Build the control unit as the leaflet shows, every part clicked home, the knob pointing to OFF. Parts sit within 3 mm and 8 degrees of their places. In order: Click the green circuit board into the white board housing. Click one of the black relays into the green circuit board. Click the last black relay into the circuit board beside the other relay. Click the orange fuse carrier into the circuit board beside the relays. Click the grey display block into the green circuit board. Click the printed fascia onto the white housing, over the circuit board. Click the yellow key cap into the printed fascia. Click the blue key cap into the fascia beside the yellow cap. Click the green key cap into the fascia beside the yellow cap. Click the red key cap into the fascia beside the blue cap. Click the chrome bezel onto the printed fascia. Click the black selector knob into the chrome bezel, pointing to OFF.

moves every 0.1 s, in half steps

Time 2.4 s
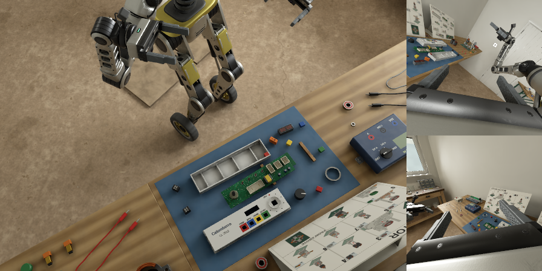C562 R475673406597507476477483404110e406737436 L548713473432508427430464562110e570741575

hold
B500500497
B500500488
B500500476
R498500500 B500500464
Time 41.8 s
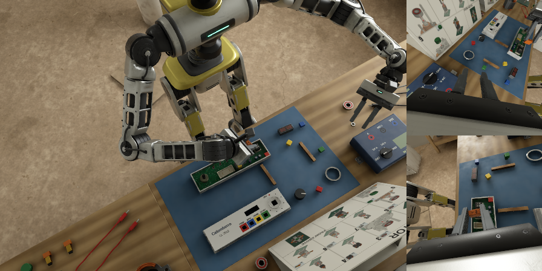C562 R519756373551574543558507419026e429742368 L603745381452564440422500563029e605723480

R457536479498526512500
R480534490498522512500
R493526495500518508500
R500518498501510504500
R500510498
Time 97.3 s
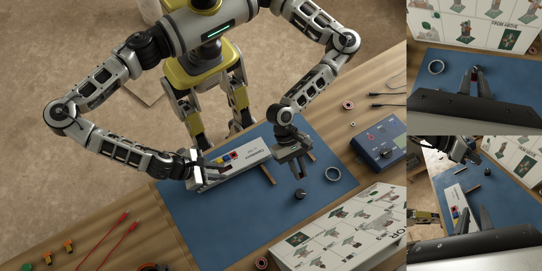C562 R498745344575564515519500402022e394689364 L556756343530574440408506462014e590705427

L431502529504554499500
L431500529505554497500
L431500529505554497500
L431500529505554497500e505486503
L431502531503554495500e505490503
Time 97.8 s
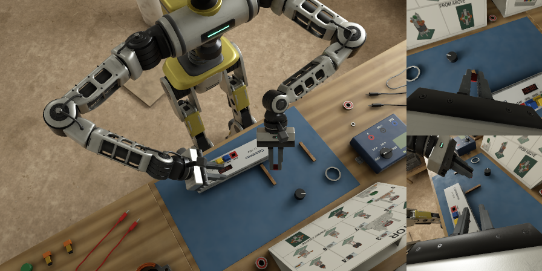C562 R498745344575564515519500402022e394689364 L537756351499577436401510513014e594703430

L432502533503552495500e500498500
L432500533503552495500e500492498
L430500533503554495500e496482491
L430500533501556494500
L432502533501554494500
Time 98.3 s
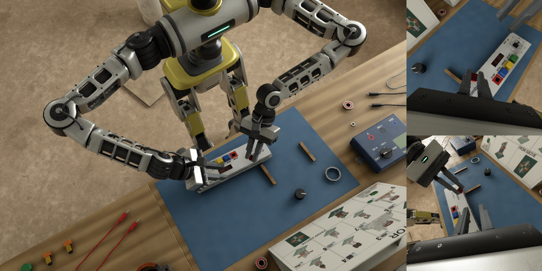C562 R498745344575564515519500402022e394689364 L518756360473579445421514559014e593700429

L436500534501554496500
L438500533501554496500
L456506524499548496500
L479514514499538496500e490488490
L495516505498524498500
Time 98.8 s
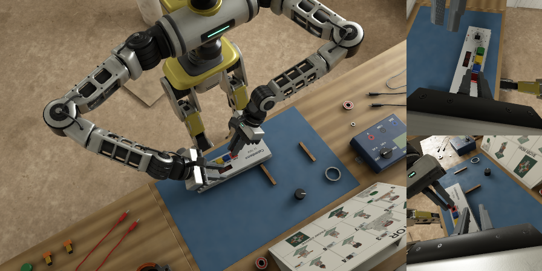C562 R498745344575564514519500402022e394689364 L505758367455580461455517588014e589696425

L500510500
hold
hold
L500502500
L500508500500502500500
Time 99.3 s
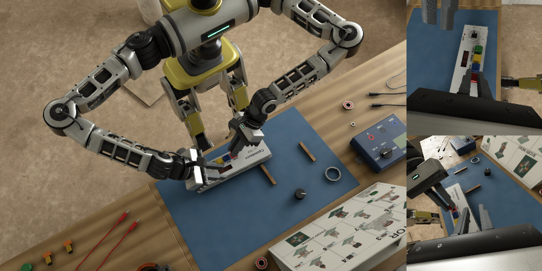C562 R498745344575564514519500402022e394689364 L505759367453580463459518589014e589697425

L498514502500504500500
L493512503
L491506502500500502500
L496500501505496513500
L500500500511494527500
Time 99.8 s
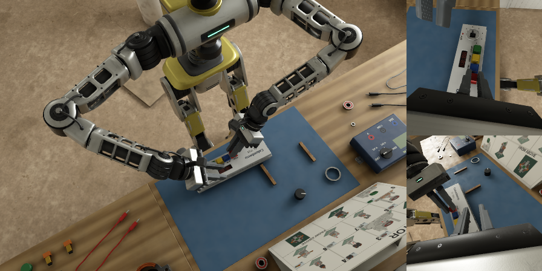C562 R498745344575564515519500402022e394689364 L504761367448578465458513590014e589699425

L502502500511502529500
L502502500507510524500
L502506500505504515500
L502510500505496507500
hold
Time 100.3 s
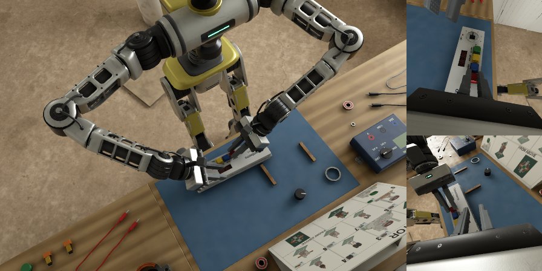C562 R498745344575564514519500402022e394689364 L504762367436570469458501591014e592705430

L500504500502498500500
hold
hold
L500518500
L500528500
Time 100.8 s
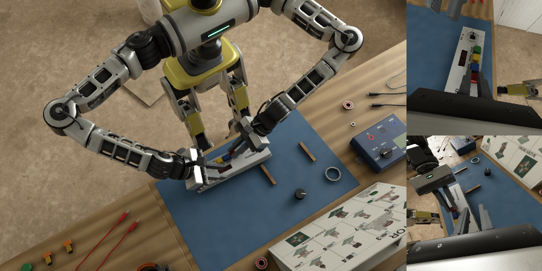C562 R498745345575564514519499402022e394689364 L504763367435570469457501590014e593706430

L500528500
L500526500
L500516500
L500504500
L500502500
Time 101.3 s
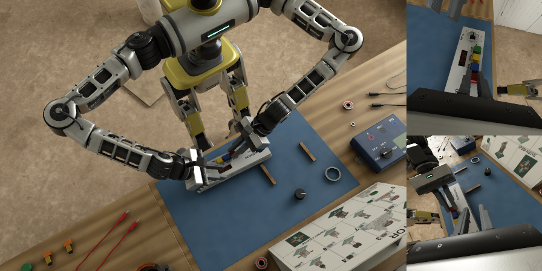C562 R498745344575564515519500402022e394689364 L504763367435570469457500590014e593706430

hold
hold
hold
L500502500500500498540
L500502500500500498540
L500500500500500498540
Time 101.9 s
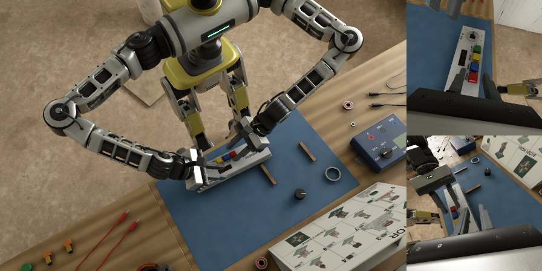C562 R498745344575564514519500402022e394689364 L504763367436570470457500591053e592706430

L500500500500500500512
R500500498 L500498500e500492498
R498500489 L502482498500496500500
R498500479 L511466496500490500500
R499500475 L544466486500476502500
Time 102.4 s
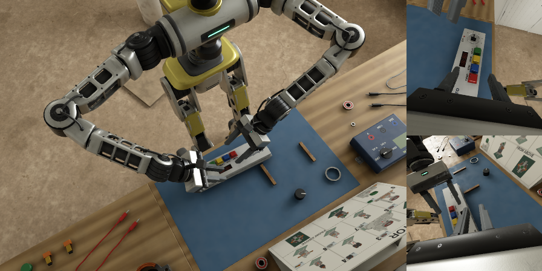C562 R498745342575564515519500402022e394689364 L505759367437570467454500589065e593702430

R499500475 L578478479497464504500
R499502475 L605488474497460504500
R499500475 L620494471497460504500
R499500475 L626498470497460504500
R499500475 L628500471497460504500e531498559
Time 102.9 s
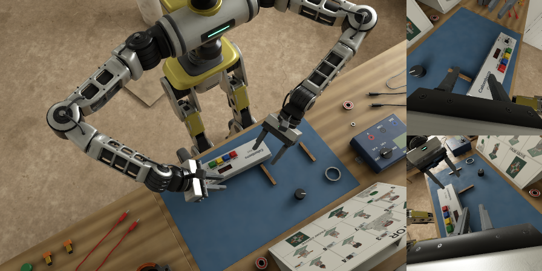C562 R498745335575564515519500402022e397690362 L533756360451568445426500567065e604700445

R499500475 L630500471495458503500e524494552
R499500475 L630500471496458501500e519498547
R499502475 L630500471498460502500
R499500475 L628502473498460502500
R499500475 L617510476496460501500
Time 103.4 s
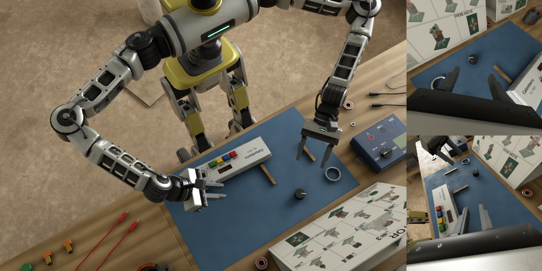C562 R498745328575564515519500402022e399690360 L569756353474565428406500535065e609700457

R499500475 L602520480496458501500
R499500475 L576532485496458501500
R497500475 L549538489496460499500
R497500475 L525534495496466499500
R499500475 L511524496496474499500
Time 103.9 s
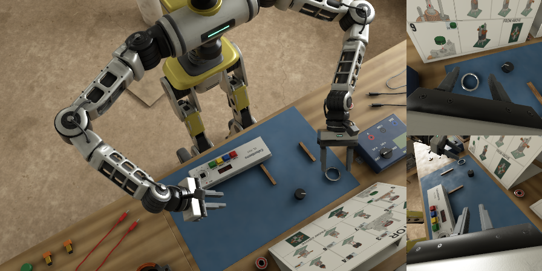C562 R497745322575564515519500402022e402690358 L587764350501562421400500499065e607712460

R499500475 L504514499
R498500477 L500508500498496500500
R498502487
hold
R500500500
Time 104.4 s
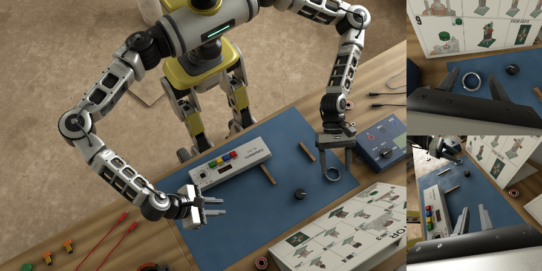C562 R497745317575564515519500402022e405691357 L587766350506561421400500493065e606715460

hold
L500502500
L500514500502500500500
L500528500
L498534500e495510495
L500528500
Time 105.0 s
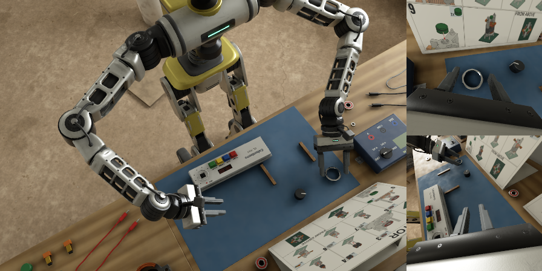C562 R497745317575564515519500402022e405691357 L587771350505561421400500493065e605717459

L500516502
L500506502
hold
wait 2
L500500500500500500460
L500500500500500502460
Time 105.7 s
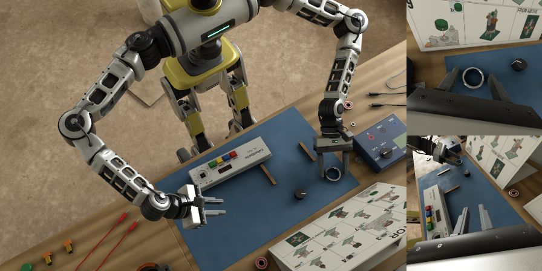C562 R497745317575564514519500402022e404691357 L587773350506561421400500493063e605718459

L500500500500500502460
L500500500500500500490
L500498500500500500490
L498480500500502500490
L496460499502504500500
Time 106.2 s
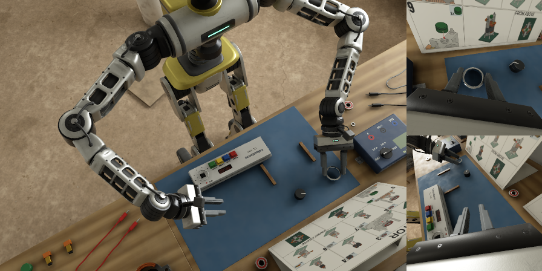C562 R497745317575564515519500402022e404691357 L587770350504561421400499494048e605717459

L482440500502508498500
L461430500502510498500
L429440498502512500500e502472480
Re502494498 L405460497502512500500e494486468
L390480498502512500500
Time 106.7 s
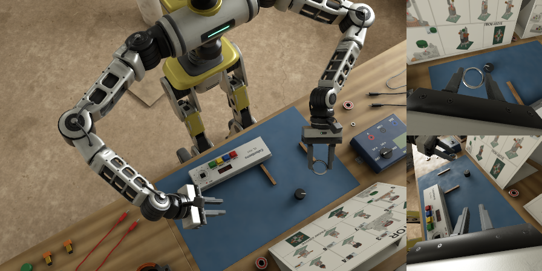C562 R497745317575564514519500402022e405690357 L570756349497563422400500504048e607710456

L388494498502512500500
L388500498502512500500
L388500498502512500500e468518447
L386500500502512500500e463512442
L386500500500512498500e457514440
